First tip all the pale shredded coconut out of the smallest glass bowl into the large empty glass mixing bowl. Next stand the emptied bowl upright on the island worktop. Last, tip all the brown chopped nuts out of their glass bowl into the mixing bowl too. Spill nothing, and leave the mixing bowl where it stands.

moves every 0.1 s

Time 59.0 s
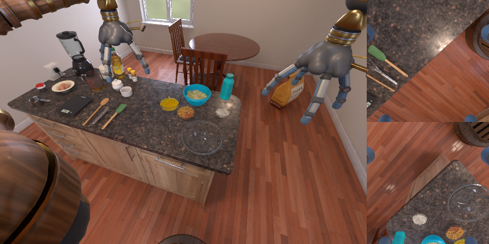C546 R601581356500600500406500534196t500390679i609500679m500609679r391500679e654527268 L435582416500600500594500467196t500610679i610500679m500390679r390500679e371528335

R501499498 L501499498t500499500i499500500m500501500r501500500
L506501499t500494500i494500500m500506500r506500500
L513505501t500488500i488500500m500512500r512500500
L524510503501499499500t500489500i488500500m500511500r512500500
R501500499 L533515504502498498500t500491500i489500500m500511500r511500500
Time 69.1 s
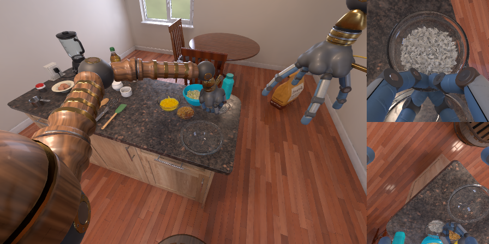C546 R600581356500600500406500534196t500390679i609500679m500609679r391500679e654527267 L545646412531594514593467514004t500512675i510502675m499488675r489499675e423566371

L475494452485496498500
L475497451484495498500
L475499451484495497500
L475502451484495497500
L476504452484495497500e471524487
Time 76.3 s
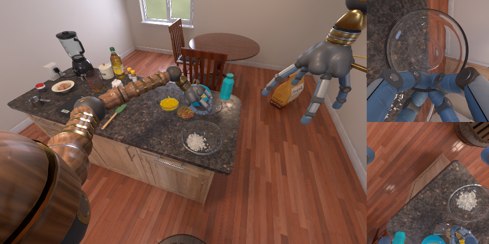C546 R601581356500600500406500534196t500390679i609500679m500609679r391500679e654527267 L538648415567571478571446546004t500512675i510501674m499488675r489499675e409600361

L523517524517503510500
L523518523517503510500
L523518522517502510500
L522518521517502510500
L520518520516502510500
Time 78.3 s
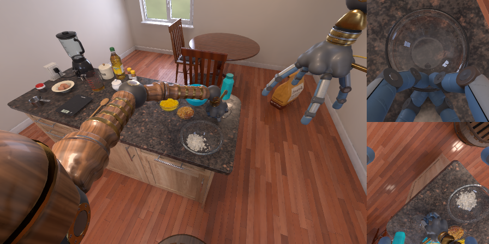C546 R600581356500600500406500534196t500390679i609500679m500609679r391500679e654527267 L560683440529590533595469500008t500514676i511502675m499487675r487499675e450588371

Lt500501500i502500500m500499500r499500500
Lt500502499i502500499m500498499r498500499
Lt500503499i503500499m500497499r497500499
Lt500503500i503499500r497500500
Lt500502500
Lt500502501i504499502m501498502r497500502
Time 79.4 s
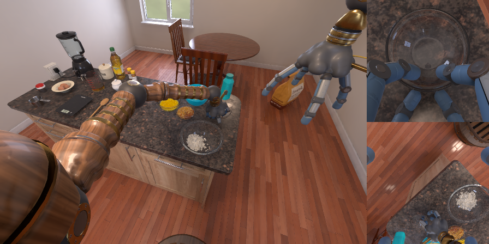C546 R600581356500600500406500534196t500390679i609500679m500609679r391500679e654527267 L560683440529590533595469500042t500531678i530500678m500470678r470500678e450588371

Lt500502501
Li501500500
Li501500500
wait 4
L498498499
hold
hold
hold
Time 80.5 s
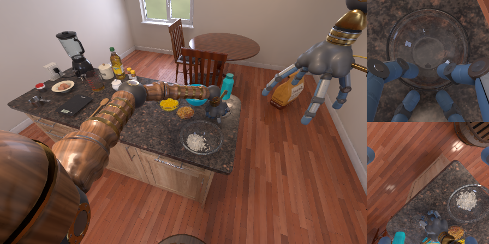C546 R600581356500600500406500534196t500390679i609500679m500609679r391500679e654527267 L560683440529590533595469500046t500533679i532500679m500468679r468500678e450588371

L498493498
L496486497
L492473496500498500500
L486464495500497500500
L475461494500496500500
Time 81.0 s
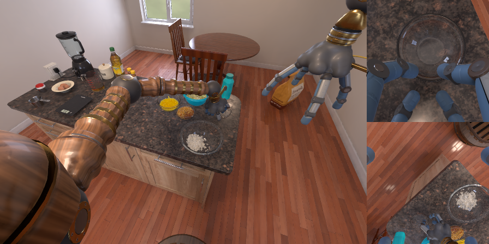C546 R600581356500600500406500534196t500390679i609500679m500609679r391500679e654527267 L557675439528590534595469501046t500533679i532500679m500468679r468500678e445582372

L464464494499494499500
L455472495499494499500
L450480495499495500500
L447486495499495501500
L446489495499495500500
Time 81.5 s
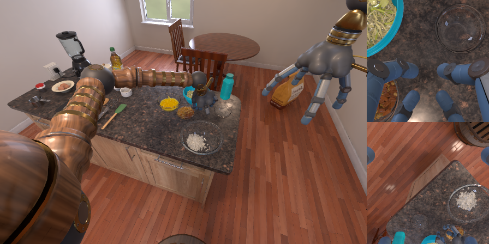C546 R601581356500600500406500534196t500390679i609500679m500609679r391500679e654527267 L536660437526590536594468511046t500533679i532500679m500468679r468500678e422572370

L446493494500496500500
L446495494500496500500
L447496495499496501500
L450496495499496501500
L461498495499497500500
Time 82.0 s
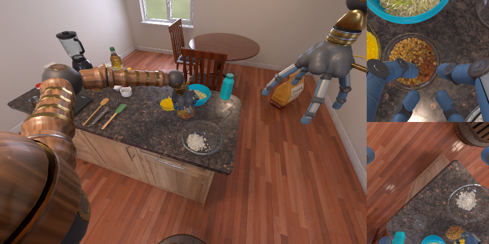C546 R601581356500600500406500534196t500390679i609500679m500609679r391500679e654527268 L507656435523590538593469518046t500533679i532500679m500468679r468500678e398568362

L473499497
L486499498
hold
hold
hold
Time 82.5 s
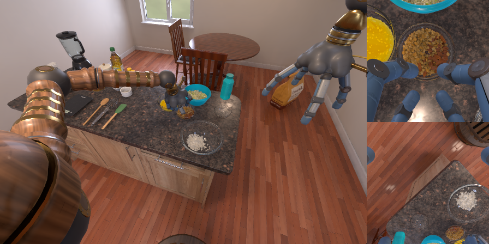C546 R601581356500600500406500534196t500390679i609500679m500609679r391500679e654527268 L497656434522590538593469520046t500533679i532500679m500468679r468500678e392568359

hold
hold
L499508498
L498518497501499500500
L497529497
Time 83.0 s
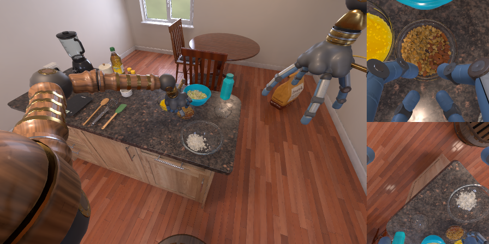C546 R601581356500600500406500534196t500390679i609500679m500609679r391500679e654527268 L497662433522590538593468521046t500533679i532500679m500468679r468500678e392570359

L497536498
L498536499
L499531500
L500523500
L501516500t500498500i498500500m500502500r502500500
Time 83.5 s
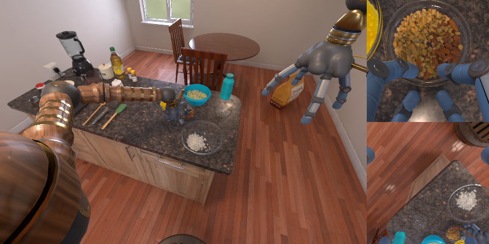C546 R601581356500600500406500534196t500390679i609500679m500609679r391500679e654527268 L496679434522590538593469521046t500533679i532500679m500468679r468500678e394581359

L502510500t500496498i496500498m500504498r504500498
L501506500t500498500i498500500m500502500r501500500
Lt500497499i496500499m500504499r503500499
Lt500494498i491500497m500509497r508500497
Lt500498500i498500500m500502500r502500501
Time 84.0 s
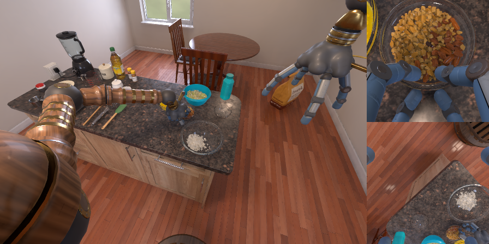C546 R601581356500600500406500534196t500390679i609500679m500609679r391500679e654527268 L497681434522590539593469521032t500526677i525500677m500475677r474500676e395583359

Lt500494501i495500501m500505501r506500502
Lt500492501i493500502m500507502r507500502
Lt500499499i498500499m500502499r502500499
Lt500490495i485500493m500515493r515500492
Lt500497500i497500500m500503500r503500500
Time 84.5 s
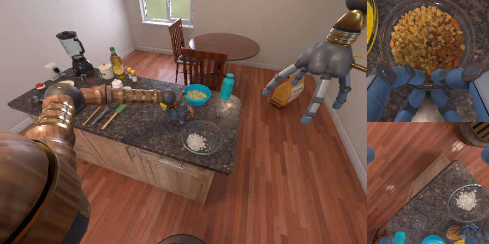C546 R601581356500600500406500534196t500390679i609500679m500609679r391500679e654527268 L497681434522590539593469521015t500518676i517500675m500484675r484500675e395583359

Lt500494498i492500497m500508497r508500497
Lt500491495i486500492m501514492r514500492
Lt500493496i489500494m501511494r511500494
Lt500493496i488499493m501512493r512501493
Lt500492495i487498492m501515491r514501492
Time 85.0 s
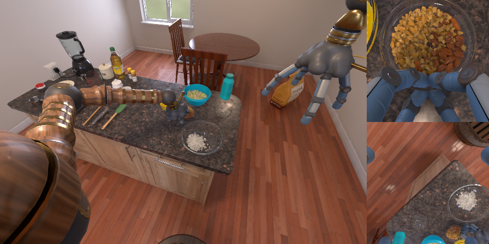C546 R601581356500600500406500534196t500390679i609500679m500609679r391500679e654527268 L496681434522590539593469521007t500514675i511502674m499488675r488499674e395583359

Lt500490495i485498491m501517490r516501491
Li485498490r516501490
Lt500490494i484498490m501517489r517501489
Lt500489494m501518489r518501489
Lt500489493i483498489m501519488r518501488
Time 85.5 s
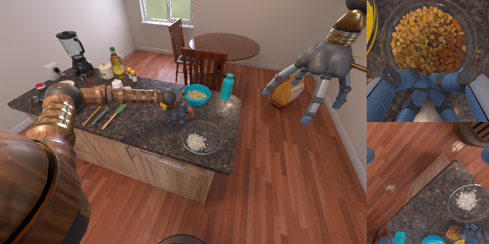C546 R601581356500600500406500534196t500390679i609500679m500609679r391500679e654527268 L497681434522590538593469521005t500513675i511502674m499488675r488499674e395583359

Li482498488r519501488
Lt500488493i481498488m501520487
L501498499t500488492i481498487m501521486r520501486
Lt500487492i480498487r521501486
Li480498486m501522485
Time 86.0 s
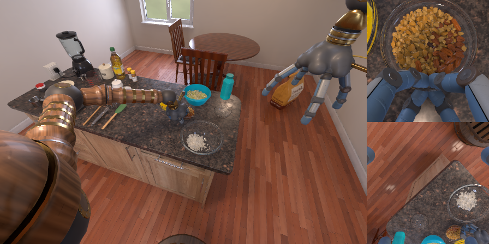C546 R601581356500600500406500534196t500390679i609500679m500609679r391500679e654527268 L497681434522590538593469521005t500513675i511502674m499489675r488499674e395583359

Lt500486491i479498485r522501485
L500499498m501523484r523501485
Li478498485
Lt500485490i477498484m501524483r524501483
Li476498483m501525482
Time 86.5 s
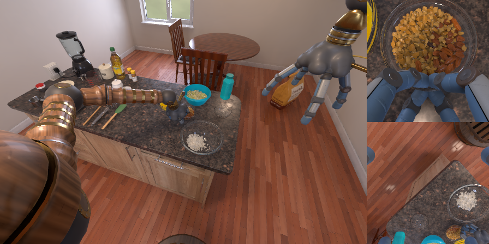C546 R601581356500600500406500534196t500390679i609500679m500609679r391500679e654527268 L497681434522590538593469521004t500512675i510502674m499489675r489499674e395583359

L500496498
L500492497
L499485496
L497475493t500484490r524501483
L497466490
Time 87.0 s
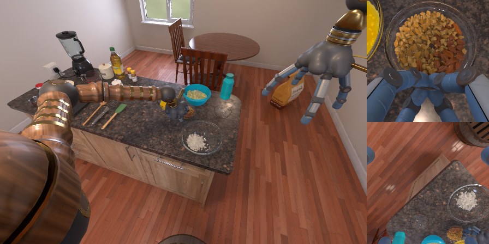C546 R601581356500600500406500534196t500390679i609500679m500609679r391500679e654527267 L496674432522590538593469521004t500513675i511503674m500489674r489499674e393580358

L497459485
L497457482500500500500
L498458481r525502483
L500466482
L501474485
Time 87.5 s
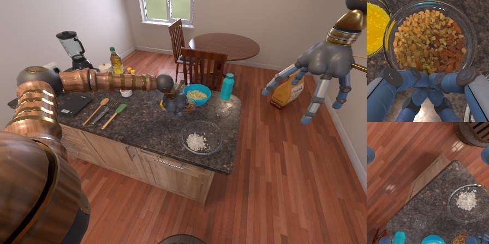C546 R601581356500600500406500534196t500390679i609500679m500609679r391500679e654527268 L495654423521590538593469521004t500512675i511503674m500489674r489498674e387567356

L501484490
L500492495
hold
hold
hold
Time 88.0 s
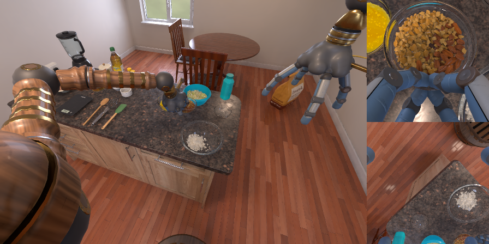C546 R601581356500600500406500534196t500390679i609500679m500609679r391500679e654527268 L495652421521590538593469521004t500512675i511503674m500489674r489498674e386564355

hold
hold
L500498499502500499500
hold
hold
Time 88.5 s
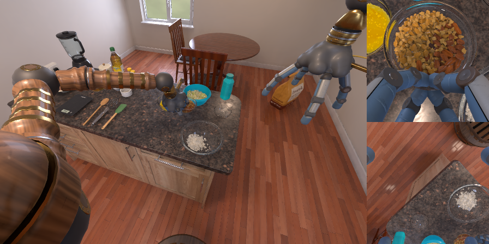C546 R601581356500600500406500534196t500390679i609500679m500609679r391500679e654527268 L495652422521590538593469521004t500512675i511503674m500489674r489498674e386565355

hold
hold
hold
hold
hold
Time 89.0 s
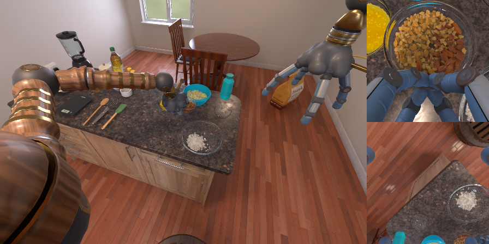C546 R601581356500600500406500534196t500390679i609500679m500609679r391500679e654527268 L495652422521590538593469521004t500512675i511503674m500489674r489498674e386565355

hold
hold
L504495489499500499500
L508492478496500498500
L514489466494500498500
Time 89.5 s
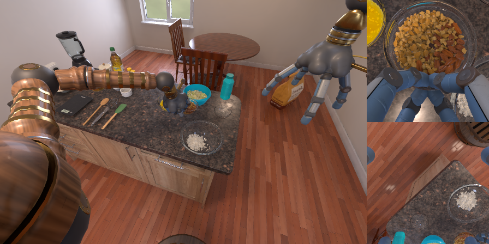C546 R601581356500600500406500534196t500390679i609500679m500609679r391500679e654527267 L497651417522591535592469522004t500512675i511503674m500489674r489498675e386564355

L518488457492500497500
L521489452490500497500
L521492450489500497500t500484489
L521495450489500496500
L521499450489500496500
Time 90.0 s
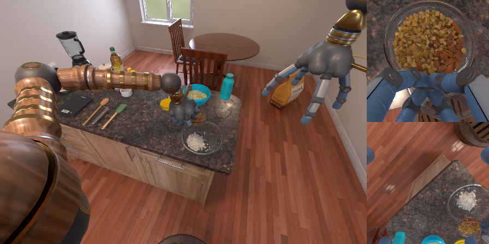C546 R601581356500600500406500534196t500390679i609500679m500609679r391500679e654527268 L508647390527595517590469529004t500512675i511503674m500489674r489498674e388564357

L521502450488499496500
L522504450488499496500
L521504451487499495500
L521504454485498494500
L518499465483496493500
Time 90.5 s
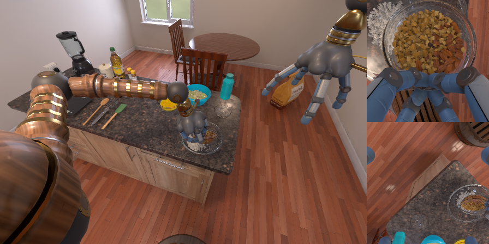C546 R601581356500600500406500534196t500390679i609500679m500609679r391500679e654527268 L519650365534594496587470538004t500513675i511503674m500489674r489499674e392572359

L513494477483495493500
L509490488483494493500
L507488494483493492500
L505487499484493492500
L504488500486494492500
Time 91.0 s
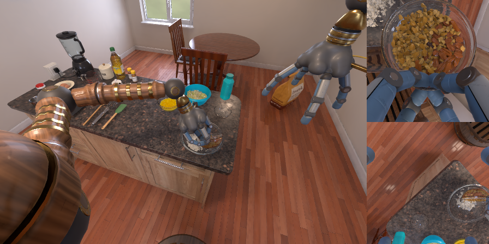C546 R601581356500600500406500534196t500390679i609500679m500609679r391500679e654527268 L525644358548582470577476559004t500513675i510503674m500489674r489499674e390584356

L503489502487494492500
L502490502487494492500
L501491504488494492500
L500491505488494492500
L499492506488494491500
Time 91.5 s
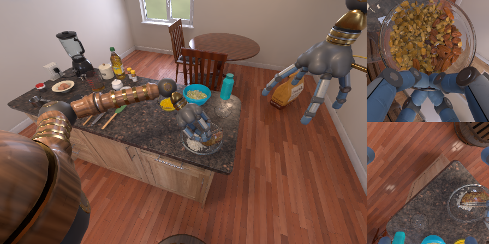C546 R601581356500600500406500534196t500390679i609500679m500609679r391500679e654527268 L527639360563566458567482572004t500513675i510502674m500489674r489499675e386596351

L498494507489494491500
L497494508489494491500
L496495509489494491500
L495496509489495491500
L495496508489495490500
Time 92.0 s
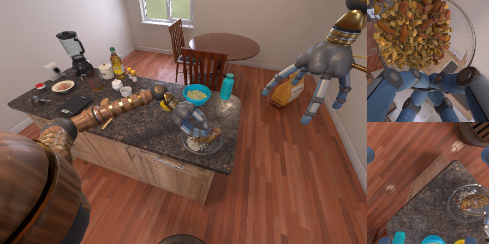C546 R601581356500600500406500534196t500390679i609500679m500609679r391500679e654527268 L526636365575547453557489581004t500513675i510502674m499489674r489499675e384611343

L494497509490494490500
L493498508490494490500
L493498508490494490500
L493499508490494489500r525501482
L492499508490494489500
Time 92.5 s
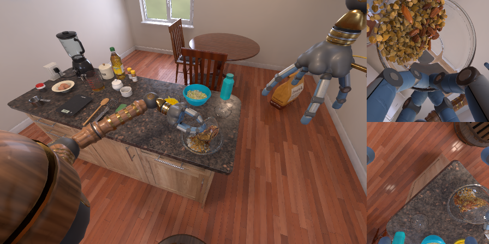C546 R601581356500600500406500534196t500390679i609500679m500609679r391500679e654527268 L522635371588520456545497589004t500513675i510502674m499489674r489499675e383626332

L491499507490494489500
L489498507491495489500
L489498507491495488500
L489496507491494488500
L488496507492494488500
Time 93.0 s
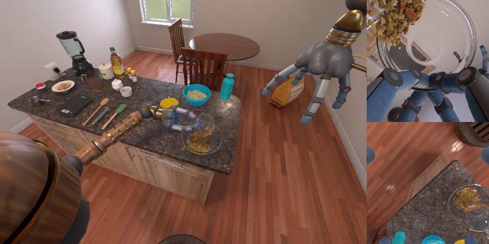C546 R601581356500600500406500534196t500390679i609500679m500609679r391500679e654527268 L516633376593494465535505593004t500513675i510502674m499489674r489499675e386641319

L487495506492494488500
L487494505492494488500
L488494504492495488500
L488494503492495487500
L488494503493495487500
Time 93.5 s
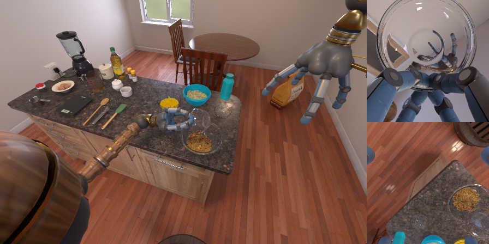C546 R601581356500600500406500534196t500390679i609500679m500609679r391500679e654527268 L509630380592468478527513595004t500513675i510503674m499489674r489499675e391653306

L489494502494495488500
L491495501495496490500
L494497501496497493500
L497498500498498496500
hold
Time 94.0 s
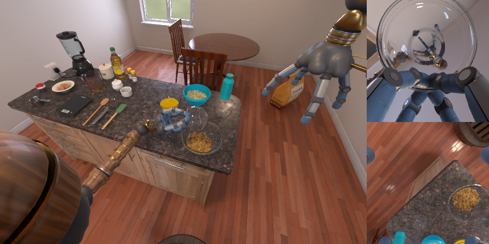C546 R601581356500600500406500534196t500390679i609500679m500609679r391500679e654527268 L505628381589456486523517596004t500513675i510503674m499489674r489499675e397660297

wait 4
L500499498
hold
L500499498
L500499498
hold
hold
L500499499503501501500
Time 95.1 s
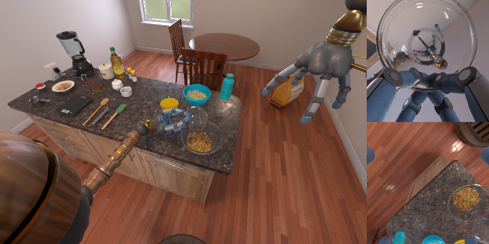C546 R601581356500600500406500534196t500390679i609500679m500609679r391500679e654527268 L506628381589456486523517596004t500513675i510503674m499489674r489499675e397660297

L500498499506502504500
L499498500510502507500
L498498501514502508500
L499498501515503509500
L500497501515503510500
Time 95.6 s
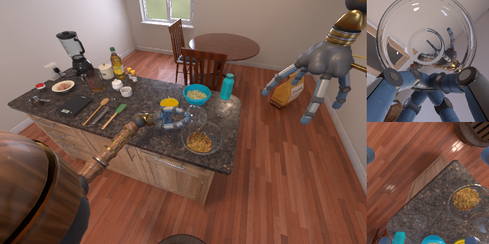C546 R601581356500600500406500534196t500390679i609500679m500609679r391500679e654527268 L506628382593471475526501597004t500513675i510503674m499489674r489499675e391652307

L499498501516503510500
L499498502516503510500
L499499504516503510500
L499500505516503510500
L498500507515502510500
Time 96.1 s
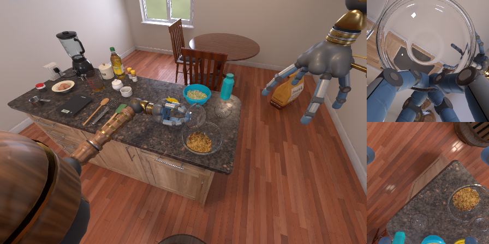C546 R601581356500600500406500534196t500390679i609500679m500609679r391500679e654527268 L505629383594496466533481592004t500513675i510502674m499489674r489499675e384639319

L499500508515502510500
L499502508516503510500
L498503510516503510500
L498503512516503510500
L498504512516503510500
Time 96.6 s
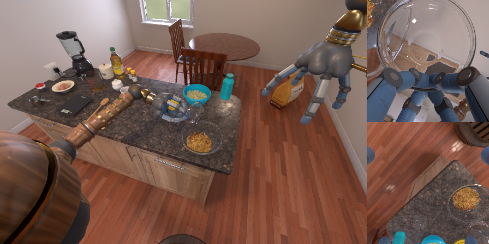C546 R601581356500600500406500534196t500390679i609500679m500609679r391500679e654527268 L504632389589527464545461580004t500513675i510502674m499489674r489499675e381625330

L498505513516503510500
L497506515516503510500m501525482
L497507516516502510500
L497508517515502510500
L497508518515503510500
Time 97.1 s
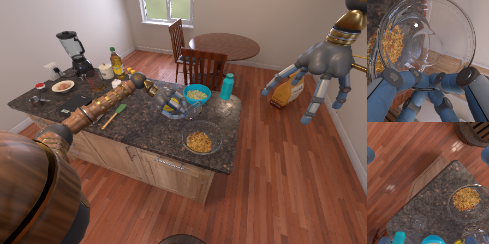C546 R601581356500600500406500534196t500390679i609500679m500609679r391500679e654527268 L502638399579553471558450564004t500513675i510502674m499489674r489499675e380613339

L497509519516503510500
L497511519517502510500
L497512519516502510500
L497513519516503510500
L497514519516503510500
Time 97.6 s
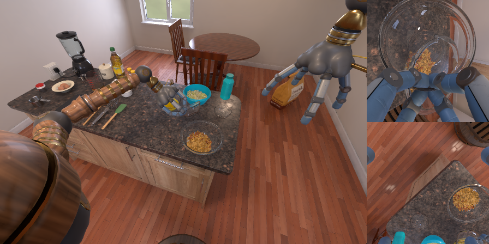C546 R601581356500600500406500534196t500390679i609500679m500609679r391500679e654527268 L500645409567572483570446547004t500513675i510502674m500489674r489499675e382602345

L497514519516502510500
L497515518517502510500
L497516517517503510500
L497518515516503510500
L498518514516502510500
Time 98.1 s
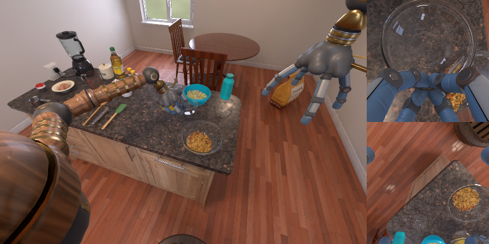C546 R601581356500600500406500534196t500390679i609500679m500609679r391500679e654527268 L498656422550586505583450525004t500512675i510502674m500489674r489499675e384596349

L498519512516502510500
L499521510516503510500
L500523507516503510500
L500526504515502509500
L499527502513502508500
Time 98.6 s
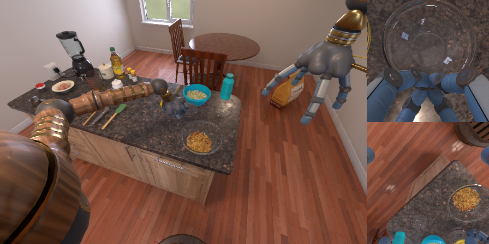C546 R601581356500600500406500534196t500390679i609500679m500609679r391500679e654527268 L497667428536590526592461509004t500513675i510503674m500489674r489499675e386595351

L499525500509501505500
L500521499505500502500
L500516498
L500512498501500500500m500525482
L500509498
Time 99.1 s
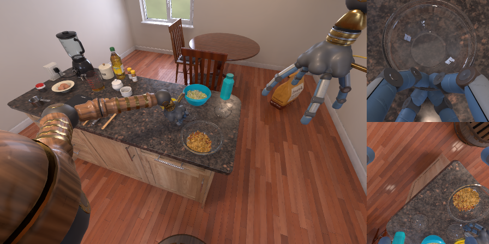C546 R601581356500600500406500534196t500390679i609500679m500609679r391500679e654527268 L496680429530589535594467503004t500513675i510503674m500489674r489499675e387600350

L500506499t500488492i481498487m500519487r519501487
L500502499t500496497i493499496m500507496r507500496
L500500498500500501500t500501500i501500500m500499500r499500500
Lt500501500i501500500m500499500r499500500
Lt500502500i503500500m500498500r498500500
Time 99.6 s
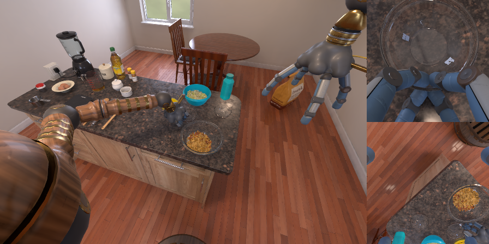C546 R601581356500600500406500534196t500390679i609500679m500609679r391500679e654527268 L496682429530589536594467503008t500514676i512503675m500487675r488499675e388600350

Lt500506502i508498502m500493502r492501502
L500499499t500507502i509498503m500492503r491501503
Lt500507502i509497503m500492502
hold
Li503499501m500497501r497500501
